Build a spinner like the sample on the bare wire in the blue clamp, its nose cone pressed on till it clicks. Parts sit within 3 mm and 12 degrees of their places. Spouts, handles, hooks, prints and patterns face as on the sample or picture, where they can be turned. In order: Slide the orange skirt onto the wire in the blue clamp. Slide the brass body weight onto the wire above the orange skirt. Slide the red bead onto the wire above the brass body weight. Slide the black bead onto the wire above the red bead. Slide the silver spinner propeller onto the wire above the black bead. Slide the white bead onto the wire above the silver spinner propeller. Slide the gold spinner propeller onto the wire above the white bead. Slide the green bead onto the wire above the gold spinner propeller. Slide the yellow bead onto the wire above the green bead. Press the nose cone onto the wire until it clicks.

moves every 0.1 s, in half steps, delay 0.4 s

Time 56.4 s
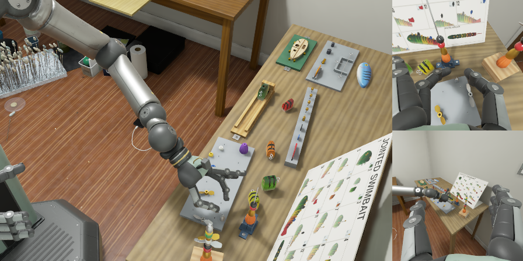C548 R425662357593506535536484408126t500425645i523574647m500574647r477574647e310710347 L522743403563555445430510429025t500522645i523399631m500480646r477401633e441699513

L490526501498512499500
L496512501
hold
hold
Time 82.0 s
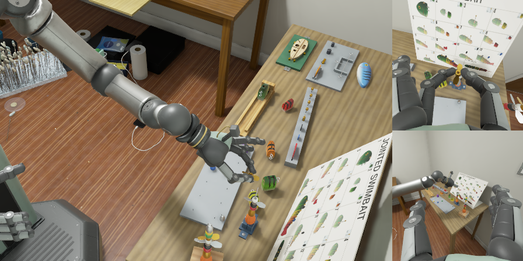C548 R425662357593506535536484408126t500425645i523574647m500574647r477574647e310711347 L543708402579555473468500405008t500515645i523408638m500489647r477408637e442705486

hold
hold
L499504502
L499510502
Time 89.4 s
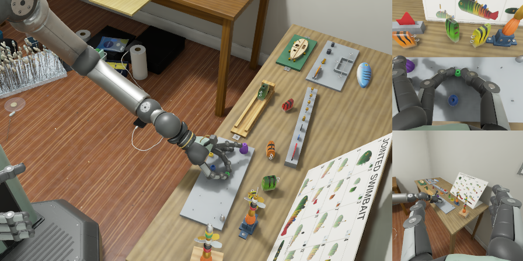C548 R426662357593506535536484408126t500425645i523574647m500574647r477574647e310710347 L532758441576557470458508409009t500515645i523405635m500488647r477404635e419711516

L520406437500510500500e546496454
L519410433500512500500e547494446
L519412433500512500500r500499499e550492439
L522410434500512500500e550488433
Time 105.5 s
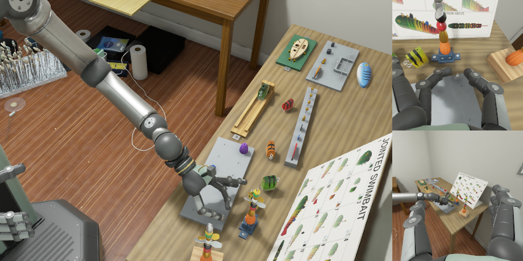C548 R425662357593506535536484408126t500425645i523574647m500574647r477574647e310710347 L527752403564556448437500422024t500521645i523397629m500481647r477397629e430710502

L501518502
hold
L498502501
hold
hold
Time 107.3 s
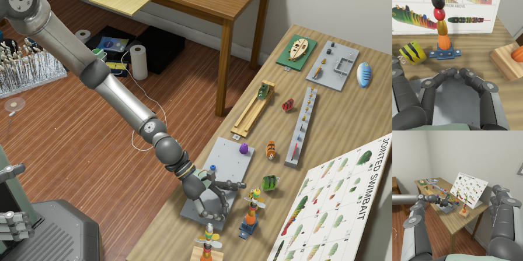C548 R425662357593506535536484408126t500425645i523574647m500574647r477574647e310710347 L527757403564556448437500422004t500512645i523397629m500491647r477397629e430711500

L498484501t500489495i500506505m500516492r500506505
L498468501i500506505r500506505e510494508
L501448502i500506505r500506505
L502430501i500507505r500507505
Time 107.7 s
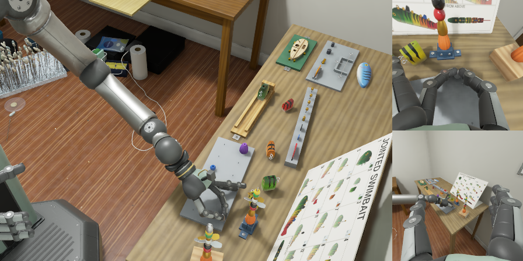C548 R425662357593506535536484408126t500425645i523574647m500574647r477574647e310710347 L527757403565556448437500422000t500510645i523398630m500494646r477399630e430711500

L508412498r500507504
L514402496e526486497
L518400497i500503502r500505503e532482489
L522400496500498500500i500504502r500507504e532484481
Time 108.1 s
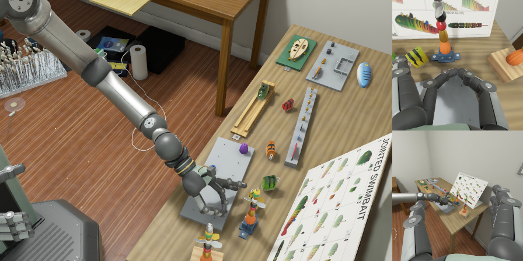C548 R425662357593506535536484408126t500425645i523574647m500574647r477574647e310711347 L527751403565556448437500422000t500508644i523406636m500495646r477406636e431710502

L522400496e534484472
L522404496500498500500e534484466
L528410495500496500500i500504502e537480459
L537422492
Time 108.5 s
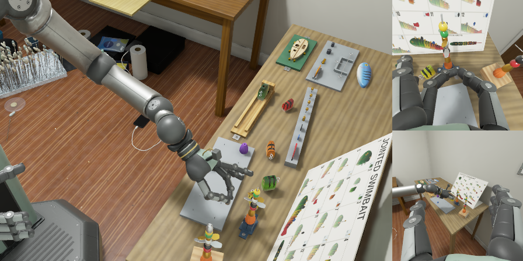C548 R425662357593506535536484408126t500425645i523574647m500574647r477574647e310710347 L530732403565556448437500422000t500508644i523411640m500494646r477413641e436707502

L547452489i500504502r500501500
L551482490
L536506494i500503501r500502500
L516516500500498500500
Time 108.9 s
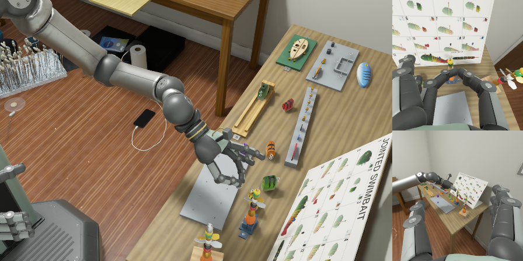C548 R425662357593506535536484408126t500425645i523574647m500574647r477574647e310710347 L537709401566556450440500420000t500508644i523416643m500494646r477419644e445703493

L502514501i500503501r500502501
hold
L499498502499500498500
L498498501
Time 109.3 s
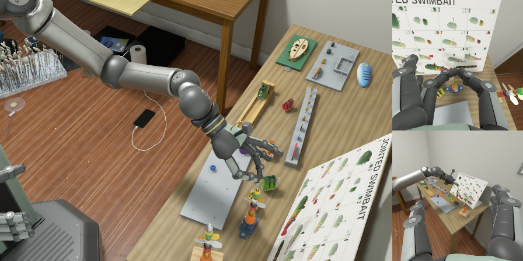C548 R426662357593506535536484408126t500425645i523574647m500574647r477574647e310711347 L546706399566556450440500420000t500508644i523420644m500494646r477421645e449699489

hold
hold
L498502501m500517491
L498508499
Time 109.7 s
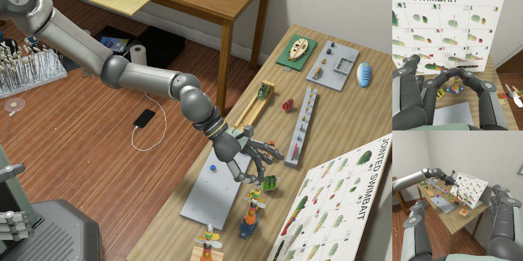C548 R425662357593506535536484408126t500425645i523574647m500574647r477574647e310711347 L546708400566556450440500420000t500508644i523422645m500494646r477423645e449700489

L498512499
L498512501
L497514503
L497514503
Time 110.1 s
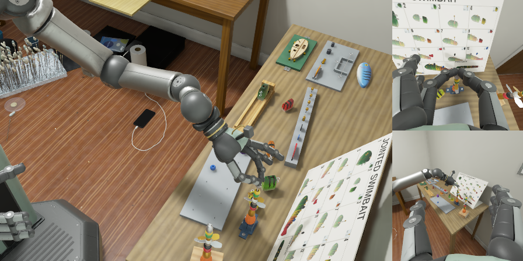C548 R425662357593506535536484408126t500425645i523574647m500574647r477574647e310711347 L546708399567556450440500420000t500508644i523422645m500494646r477423645e449700489

L497516503
L499520502e502498506
L497526503t500488495m500518491
L497534503t500486493m500522488
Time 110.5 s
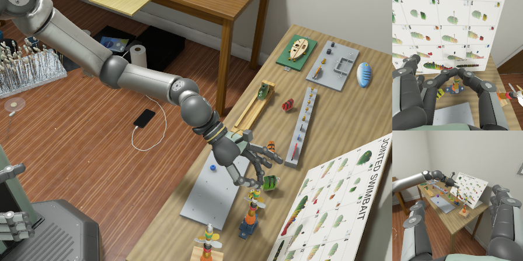C548 R425662357593506535536484408126t500425645i523574647m500574647r477574647e310711347 L546712399566556450440500420000t500508644i523422645m500494646r477423645e448700490

L499542502t500483491m500525485
L499548502t500481490m500529482
Lt500479488m500532479
L497546503t500477487m500535476
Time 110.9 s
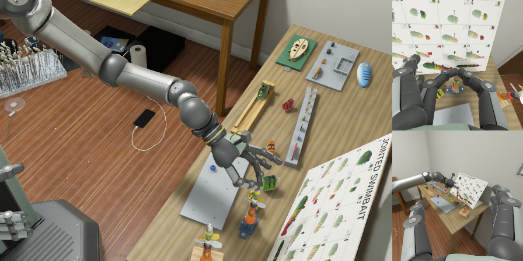C548 R425661357593506535536484408126t500425645i523574647m500574647r477574647e310710347 L546713399567554449440500420000t500508644i523422645m500495645r477423645e448700492

hold
hold
L497534503
L499522502
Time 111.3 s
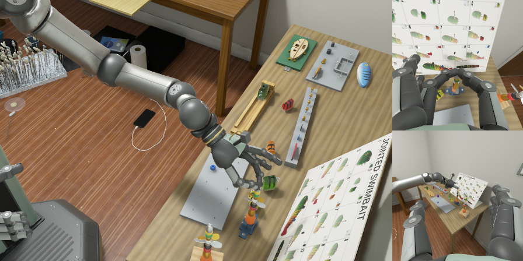C548 R425662357593506535536484408126t500425645i523574647m500574647r477574647e310710347 L546713399568552449440500420000t500507643i523422645m500495645r477423645e447701492

L498510501
L498500501
L498496501
L498494501
hold
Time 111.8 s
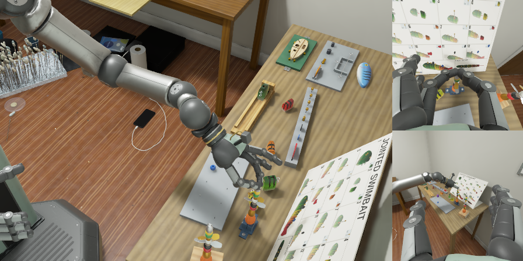C548 R425662357593506535536484408126t500425645i523574647m500574647r477574647e310711347 L546713399567554450440500420000t500507643i523422645m500495645r477423645e447701491

Lt500482490i500501501m500528482r500501500
hold
Lt500480488m500532478r500499500
Lt500483491m500526484r500499500
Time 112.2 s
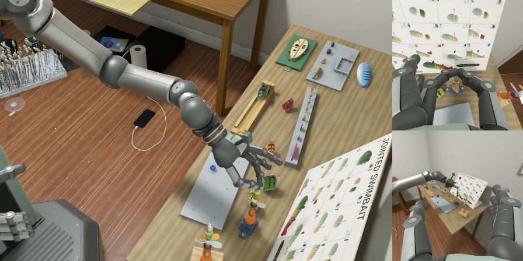C548 R426662357593506535536484408126t500425645i523574647m500574647r477574647e310711347 L546713399566556450440500420000t500507643i523422645m500495645r477423645e448701490

Lt500494498m500510496
Lt500501500i500499500m500500501r500501500
Lm500499500
Lt500501499
L498498501m500500499
Lt500502500m500498499
Lt500508500i500492495m500492499r500491496
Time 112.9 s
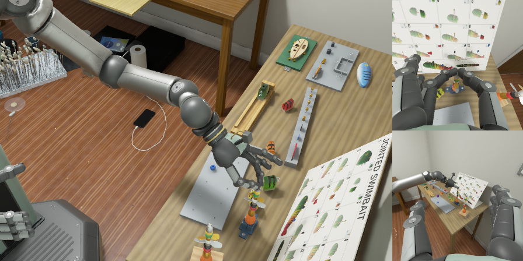C548 R425661357593506535536484408126t500425645i523574647m500574647r477574647e310710347 L546713399567556450440500420000t500509644i523422646m500493647r477423645e448701490

Lt500512501i500485491m500487500r500483491
Lt500514501i500485491m500486501r500484491
L495498503t500513501i500487491m500487501r500486490
L485492512t500513500i500489492m500489500r500489492
L471484522t500513500i500492493m500489500r500492494e489506522
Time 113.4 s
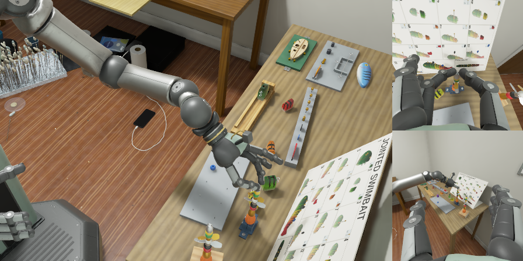C548 R425662357593506535536484408126t500425645i523574647m500574647r477574647e310710347 L546712399567555450440500420008t500514644i523418644m500488645r477419643e448701490

L456470535497500497500t500513500m500489500r500495496e481512536
L443460542494500493500i500498498m500491500e469516548
L436452548493500489500i500496496e461518554
L434448549492500488500i500496496e459516557
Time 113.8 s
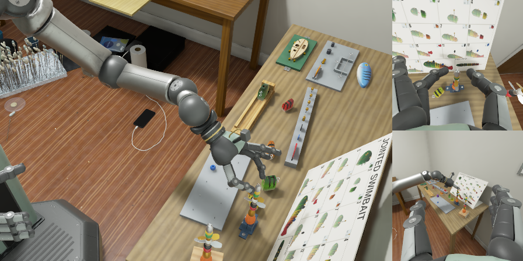C548 R426662357593506535536484408126t500425645i523574647m500574647r477574647e310710347 L544712401567556450440500420039t500529645i523401632m500473646r477400632e447701491

L446458537494500491500i500496496e468510544
L465472524495500495500
L485486512i500496496
hold
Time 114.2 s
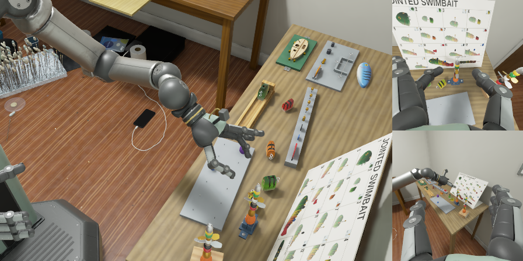C548 R425662357593506535536484408126t500425645i523574647m500574647r477574647e310710347 L532703410570549448440500420058t500539645i523401632m500463646r477398630e440704501

hold
hold
Li500496496
hold
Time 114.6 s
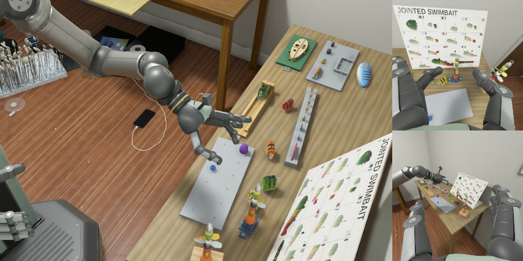C548 R425662357593506535536484408126t500425645i523574647m500574647r477574647e310710347 L526698414571545447440499420060t500539645i523401633m500462646r477398630e435706508

hold
Li500496496
hold
hold
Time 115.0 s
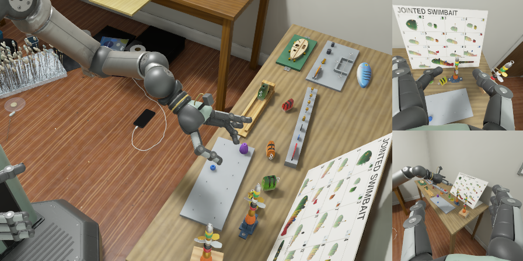C548 R425662357593506535536484408126t500425645i523574647m500574647r477574647e310710347 L526698414571546447440499420060t500539645i523402633m500462646r477398630e435706508

Li500496496
hold
hold
hold
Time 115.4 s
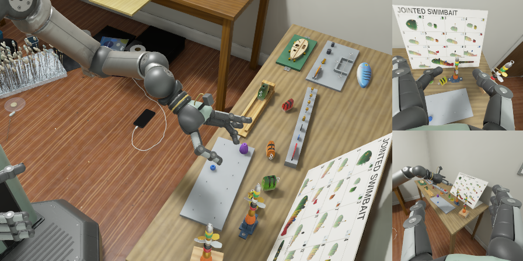C548 R426662357593506535536484408126t500425645i523574647m500574647r477574647e310710347 L526698414571546447440500420060t500539645i523402633m500462646r477398630e435706508

Li500494494
hold
Li500496496
Li500496496
hold
Li500496496
hold
hold
hold
Li500496496
hold
hold
hold
Li500496496
hold
hold
hold
Li500496496
hold
hold
hold
Li500496496
hold
hold
hold
Li500496497
hold
hold
Li500496496
hold
Li500496497
Li500498498
Li500497497
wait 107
done
